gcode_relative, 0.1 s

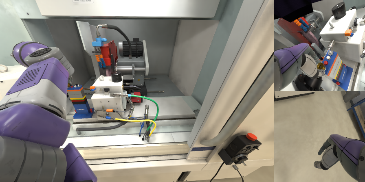R 60 -372 640, -48 4 -88, 68 -62 -39, 13, tips 14 27 125, 15 67 125, 6 43 74, -10 40 66. L 230 747 1181, 0 0 -100, -100 -9 0, 11, tips 16 -28 124, 15 -64 126, 7 -45 63, -10 -43 56. Base. Head 37 31. Camera 78 54 1455, 68 52 -52, 60 -80 0

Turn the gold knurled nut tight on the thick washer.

T1 G91 G1 X0.0 Y0.0 Z0.0 A0.0 B0.0 C0.0 S12.8
T2 G91 G1 X0.1 Y0.4 Z-0.1 A-0.1 B0.1 C1.0 S0.0
T2 M100 (thumb) 0.5 4.7 0.9
T2 M100 (index) -0.5 -5.1 1.4
